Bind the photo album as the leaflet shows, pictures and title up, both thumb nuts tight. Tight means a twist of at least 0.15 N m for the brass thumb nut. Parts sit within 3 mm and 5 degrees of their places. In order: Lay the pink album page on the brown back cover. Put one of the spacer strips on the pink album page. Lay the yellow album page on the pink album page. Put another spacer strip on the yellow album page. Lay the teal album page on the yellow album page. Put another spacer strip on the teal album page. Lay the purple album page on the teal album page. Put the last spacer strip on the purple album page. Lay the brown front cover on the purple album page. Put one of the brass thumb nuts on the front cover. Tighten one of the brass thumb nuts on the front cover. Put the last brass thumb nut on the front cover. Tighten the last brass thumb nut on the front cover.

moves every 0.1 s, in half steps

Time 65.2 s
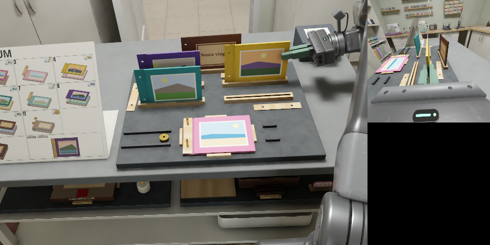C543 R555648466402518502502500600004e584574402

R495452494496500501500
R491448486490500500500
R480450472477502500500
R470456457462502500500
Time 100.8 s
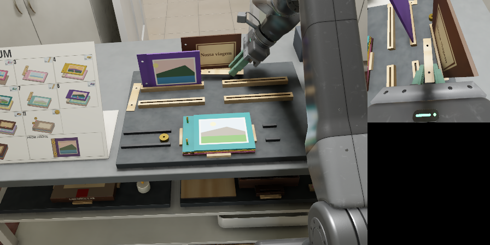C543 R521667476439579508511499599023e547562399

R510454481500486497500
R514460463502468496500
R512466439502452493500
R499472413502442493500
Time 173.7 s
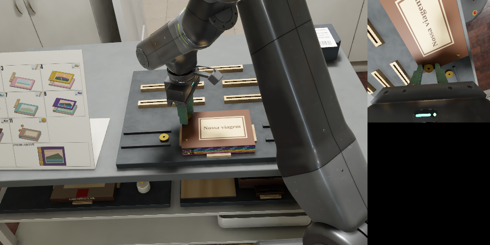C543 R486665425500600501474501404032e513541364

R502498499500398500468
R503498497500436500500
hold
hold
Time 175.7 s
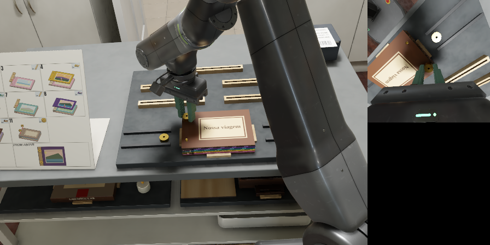C543 R486665425501600501425500566022e513542364

R500498497501556502500
R500498497501542502500
R500498497500536503500
R500498497500524503500
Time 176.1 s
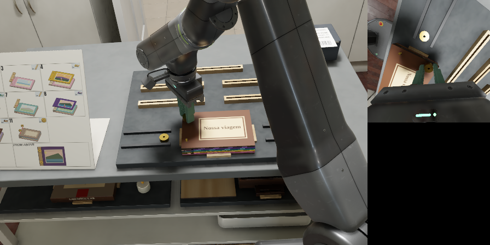C543 R487665425500600501451500587022e513541364

hold
R500498497500504500500
hold
R500498497500502500514
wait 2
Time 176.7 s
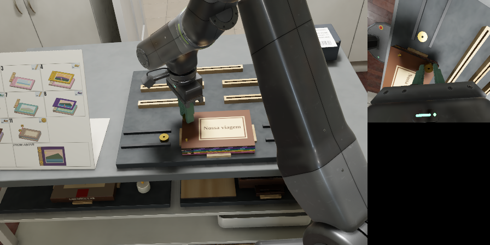C543 R487665425500600501454500589022e513541364

hold
hold
R502498499
hold
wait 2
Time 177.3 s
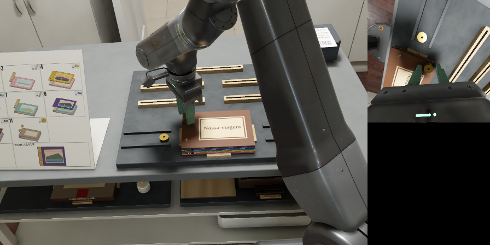C543 R486665425500600500455500589036e513541364

R503494497
R502486499
R500476497500498500500
R498470494500492500508
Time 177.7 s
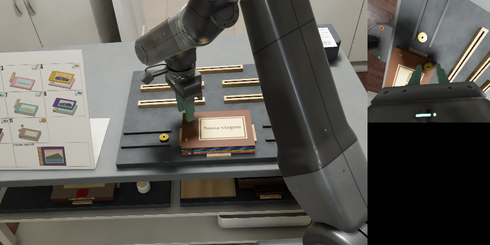C543 R486662425500600500454500589036e514540363

R490472488500474500500
R481480482500454500500
R469492474500432500500
R461502467500414500500
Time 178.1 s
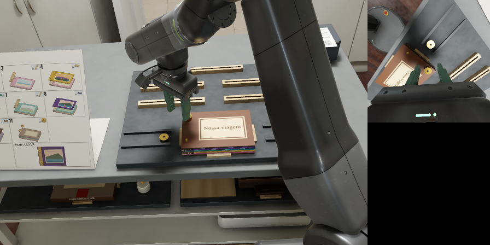C543 R480659421500600501422500563044e513539359

R457508466500408500500
R459510469500412500500
R469516474498430501500
R479520481498450501500
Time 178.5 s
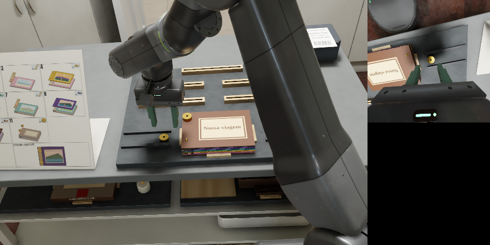C543 R472662415500600500400500510044e508540357

R490518490500474500500
R498512494500490500500
R500506497
hold
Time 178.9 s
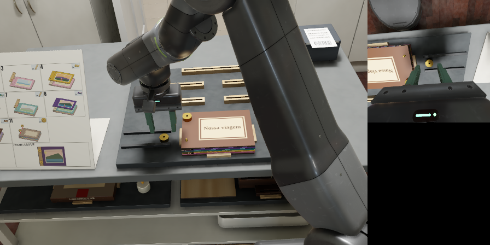C543 R471665414500600500400500501044e506541358

hold
hold
R502506499
R502516499500502500500
R502528499
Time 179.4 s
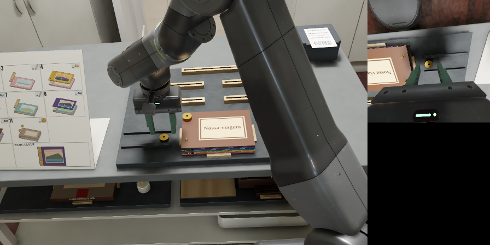C543 R471667414500600500400500502044e505542358

R500536500
R500528500
R502518499
hold
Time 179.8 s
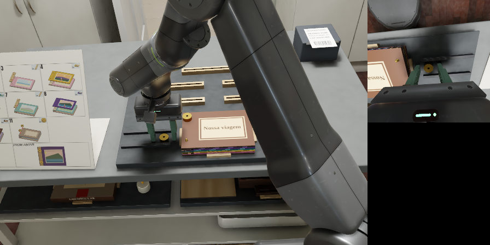C543 R471673414500600500400500502044e503545361

hold
hold
R503498497501500502460
R503498497501500502460
R502498499500500500460
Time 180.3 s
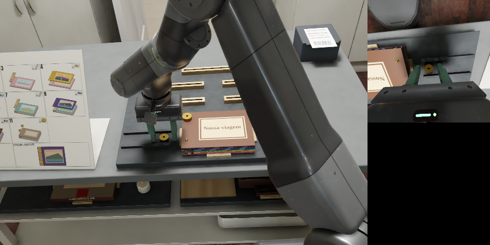C543 R471673414500600500400500502044e503545361

hold
R502500499500500500462
hold
R503498497
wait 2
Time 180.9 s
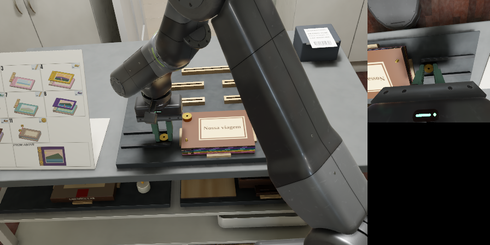C543 R471673414500600500400500502022e503545361

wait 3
R502492499
R502486499
R502474499
R502464499
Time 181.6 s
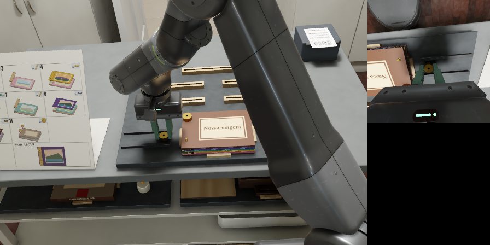C543 R471670414500600500400500502022e504544360

R503458497500494500500
R505460496500484500500
R506468495500464500500
R509478495500444500500
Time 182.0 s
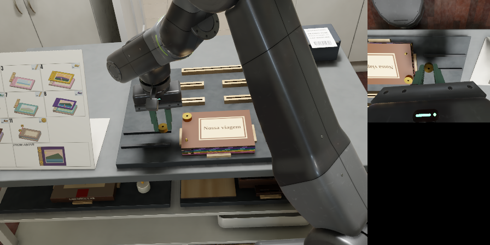C543 R471662414500600500401500488022e508540356

R514488491500424500500
R515492490500412500500
R515494490500408500500
R515494490500408500500
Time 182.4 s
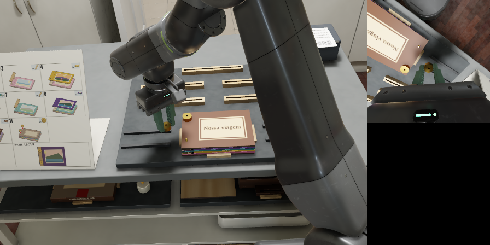C543 R474660412500600500426500433022e510538355

R515496490500406500500
R516494492502406499500
R516494492502406499500
R515494490500406500500
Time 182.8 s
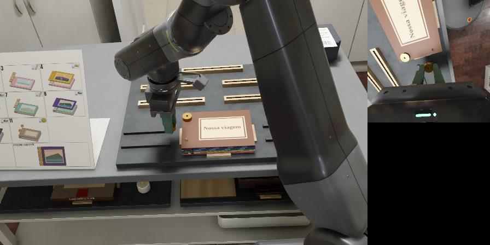C543 R477660410500600500487500401022e512537353

R515494490500406500500
R515496490500406500500
R515496490500406500500
R516494492500406500500
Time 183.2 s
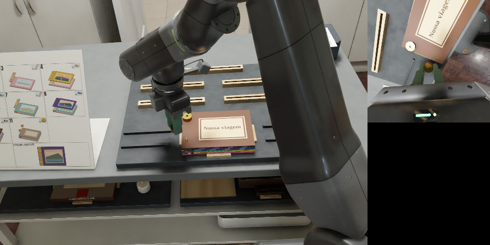C543 R480659409500600500555500416022e514535352

R516494492500406500500
R515494490500406500500
R515494490500406500500
R516494492500408500500
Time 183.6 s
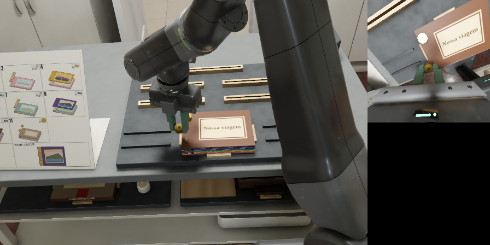C543 R483658407500600500596500472022e516534350

R516496492500408500500
R515496490500410500500
R514502491500424500500
R511508494500442500500
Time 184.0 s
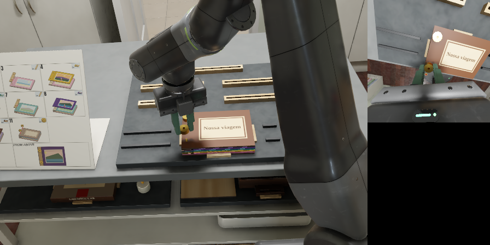C543 R485658405500600500594500535022e517533349

R507516497498466501500
R503518497498484501500
R502514499
R502508499
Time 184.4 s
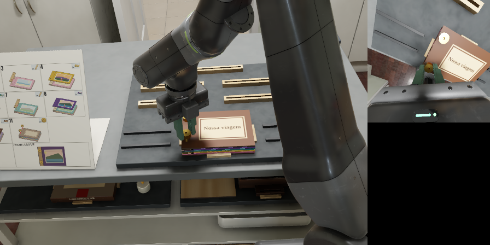C543 R486661405500600499586500550022e516534351

R502504499
hold
hold
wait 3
R502500499503500500500
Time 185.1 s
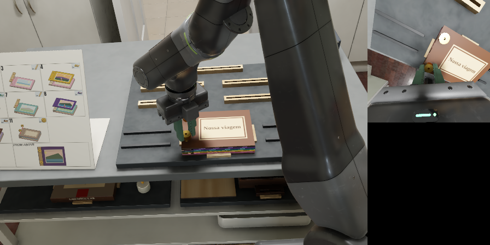C543 R486662405500600499587500550022e516534351

R500504497
R502506496
R503508497500498500500
R502508499
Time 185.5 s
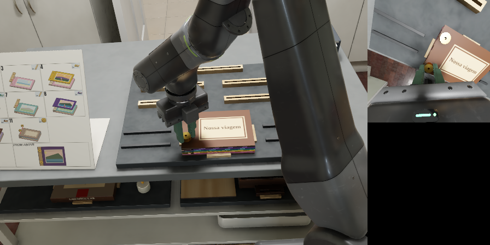C543 R486664405500600501586500551022e515535351

R502506499
R502504499
hold
R502500499500508500500
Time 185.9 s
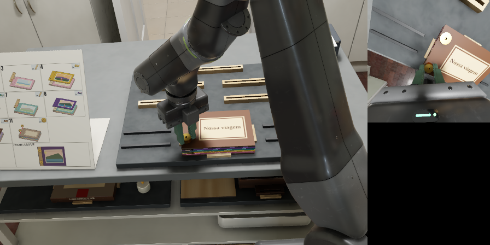C543 R486665405500600500586500551022e515535352

R502500499501550502500
R502500499501596502500
R502500499500616500500
R499500498498618501500
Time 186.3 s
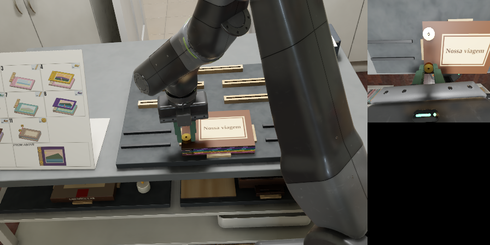C543 R486665405500600501600500494022e515535352

R500500500500620503500
R500500500500620503500
R500500500501620502500
R500500500501620502500
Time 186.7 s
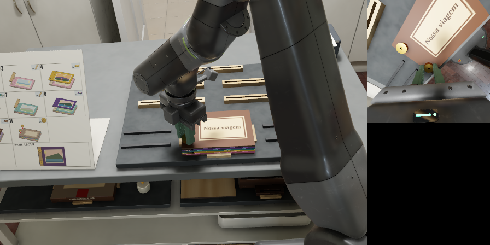C543 R486665405500600501558501419022e514535352

R500500500500620503500
R500500500500620503500
R500500500501620502500
R500500500501620502500
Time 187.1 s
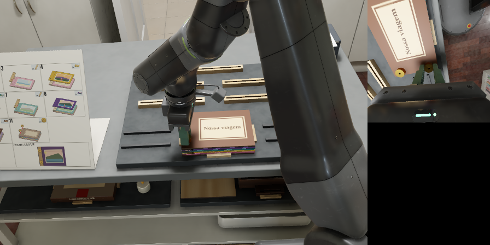C543 R486665405500600501473501404022e514535352

R502500499500620503500
R502500499501620502500
R503500500501620502500
R503500500500620503500
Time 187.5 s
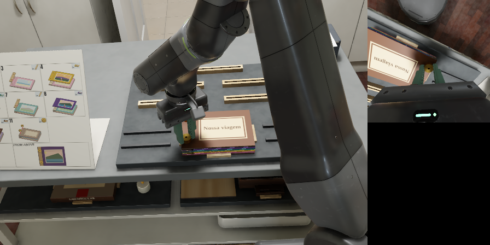C543 R486665405500600501408500461022e514535352

R502500499501620502500
R502500499501620502500
R502500499500620503500
R502500499500620503500
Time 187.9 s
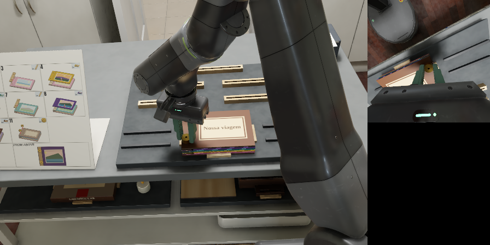C543 R486665405500600501412500548022e514535352

R502500499500620503500
R502500499501620502500
R502500499501620502500
R502500499501620502500
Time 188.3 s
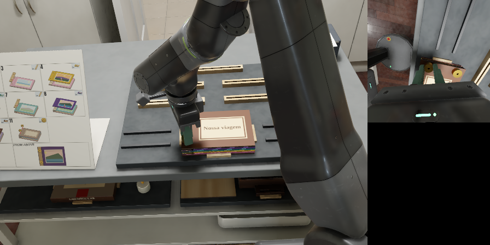C543 R486665405500600500483500599022e514535352

R502500499501620502500
R500500497501612502500
R502500499501570502500
hold
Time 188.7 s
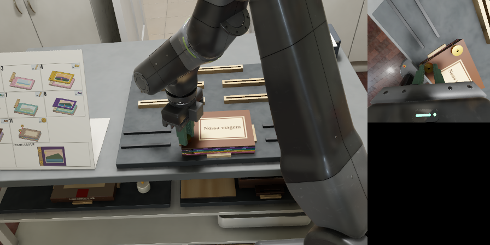C543 R486665405500600500554500584022e514535352

R502500499501504502500
hold
hold
R502500499501500502510
hold
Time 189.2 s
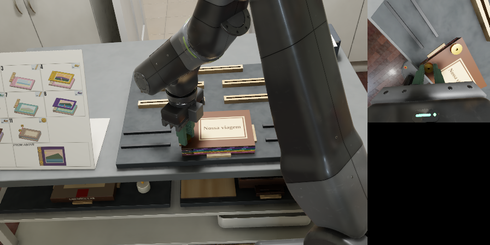C543 R486665405500600500556500583022e515535352

hold
hold
R502500499500492500500
R502498499502450499500
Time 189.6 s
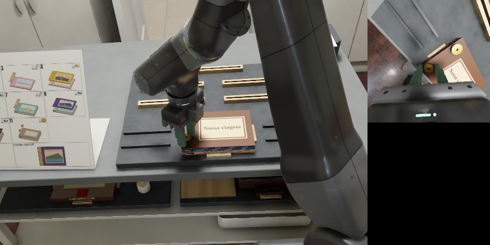C543 R486665405500600500554500584032e514535352

R502498499502404499500
R502498499500384500500
R502498499500382500500
R503498500500380500500
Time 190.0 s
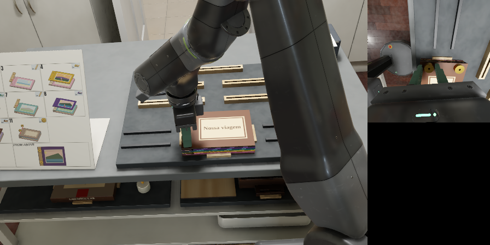C543 R486665405500600501478499598032e515535352

R502498499500380500500
R502498499502380499500
R502498499502380499500
R502498499499380498500
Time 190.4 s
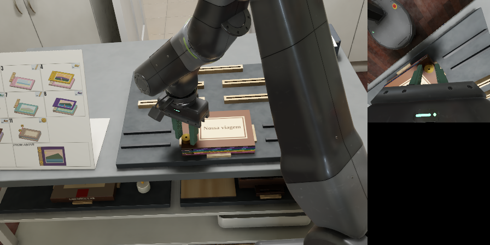C543 R486665405500600501410499544032e515535352

R502500499499380498500
R502500499500380500500
R502498499500380500500
R503498500502380499500
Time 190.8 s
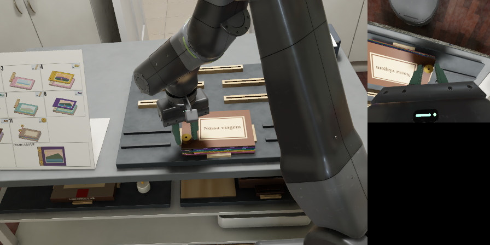C543 R486665405500600500410500457032e514535352

R502498499502380499500
R502498499500382500500
R502498499500382500500
R502498499502380499500
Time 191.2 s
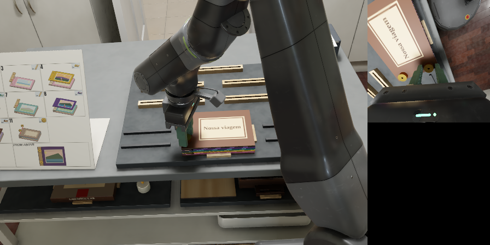C543 R486665405500600501477500403032e515535352

R502498499502380499500
R502498499500380500500
R503500500500380500500
R502500499502380499500
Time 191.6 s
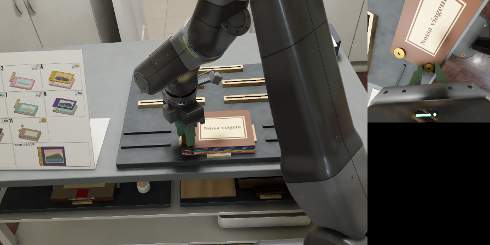C543 R486665405499600501562501421032e515535352

R502498499502380499500
R502498499500380500500
R503498500500380500500
R502498499502380499500
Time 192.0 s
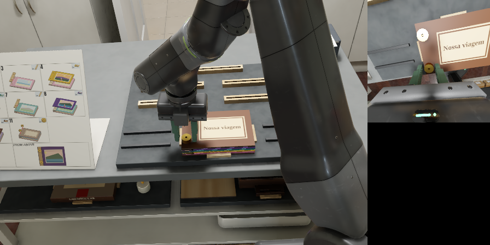C543 R486665405500600500600500500032e515535352

R502498499502390499468
R503498497500430500500
hold
R502498499500496500500
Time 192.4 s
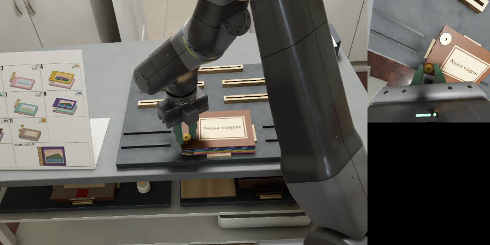C543 R486664405500600501586500551024e515535352

hold
hold
R502498499500510500500
R502498499500550500500
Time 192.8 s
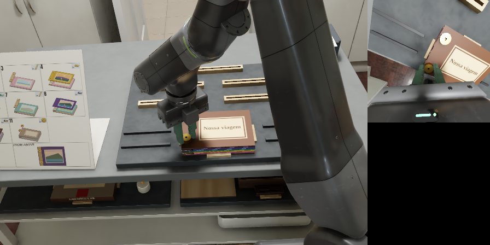C543 R486664405500600501587500548024e515535352

R502498499500594500500
R502498499500616500500
R502500499501620502500
R502500499501620502500
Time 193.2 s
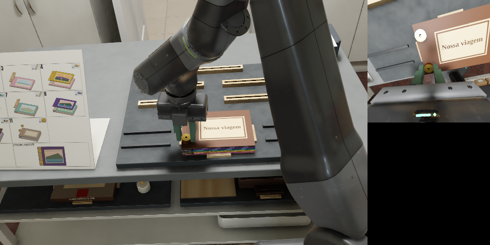C543 R486665405500600501596500472024e514535352

R502500499500620503500
R502500499500620503500
R502498499500620503500
R502498499501620502500
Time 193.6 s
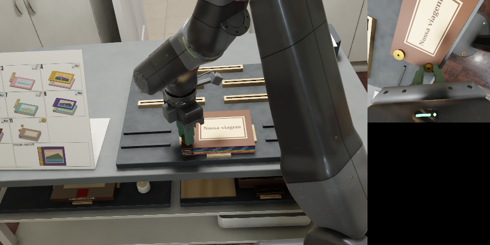C543 R486665405500600500549500413024e515535352

R502500499501620502500
R502498499501620502500
R502498499501620502500
R502498499501620502500
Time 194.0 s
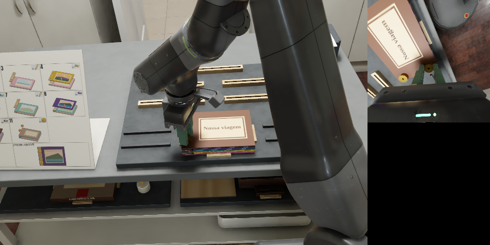C543 R486665405500600500462500408024e515535352

R502498499501620502500
R502498499501618502500
R502498499501618502500
R502498499501620502500
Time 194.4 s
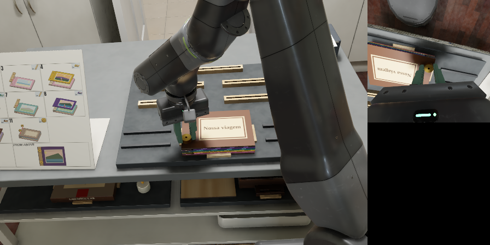C543 R486665405500600501404500472024e515535352

R502498499500620503500
R502500499500620503500
R502500499500620503500
R502500499500620503500
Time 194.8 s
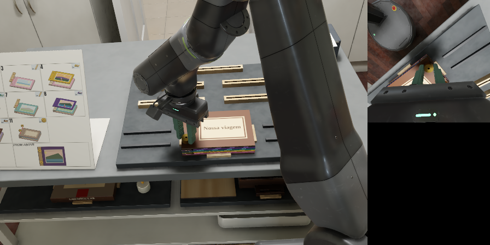C543 R486665405500600501425500566024e514535352

R502498499501620502500
R502498499501620502500
R502500499501620502500
R502500499501620502500
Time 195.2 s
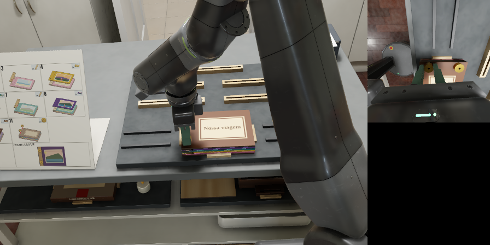C543 R486665405500600500505500600024e514535352

R502498499501612502510
R502498499501570502508
R502498499501526502500
hold
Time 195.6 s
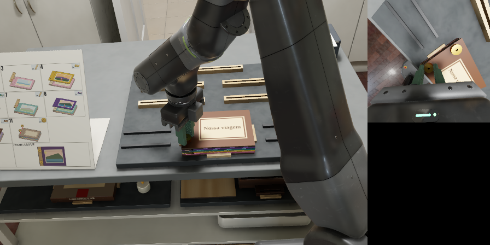C543 R486665405500600500556500583025e515535352

hold
hold
R502500499
hold
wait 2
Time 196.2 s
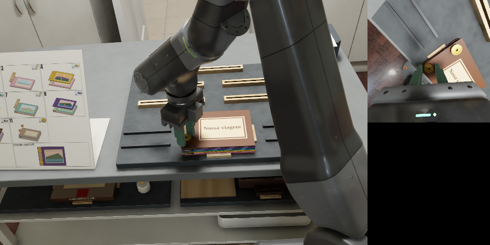C543 R486665405500600500556500583032e514535352

R502498499500450500500
R502498499502400499500
R502498499502382499500
R502498499500380500500
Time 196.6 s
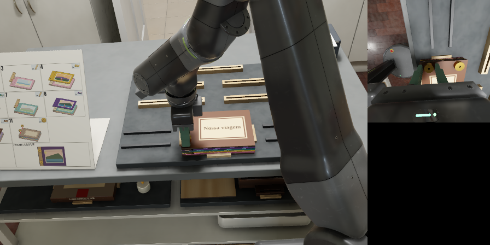C543 R486665405500600501489499599032e514535352

R503498500500380500500
R503500500500380500500
R503500497500380500500
R502498499502380499500
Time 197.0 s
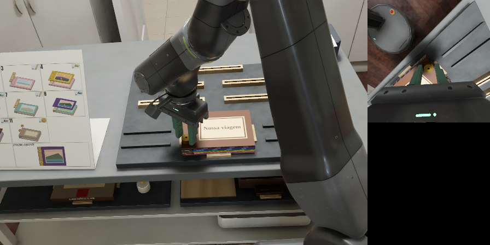C543 R486665405499600501415499553032e515535352

R502498499502380499500
R502498499499380498500
R502500499499382498500
R502500499500382500500
